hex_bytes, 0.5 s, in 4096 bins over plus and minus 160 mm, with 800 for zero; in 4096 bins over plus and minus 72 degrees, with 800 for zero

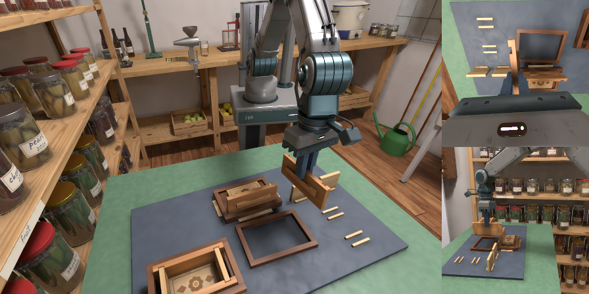R 177 349 387, 0 100 -1, -92 0 -40, 11. Base. Camera 516, -3 57 82, 100 5 0

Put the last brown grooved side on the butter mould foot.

516A4D7F97FB7F8CAEFFF800800800
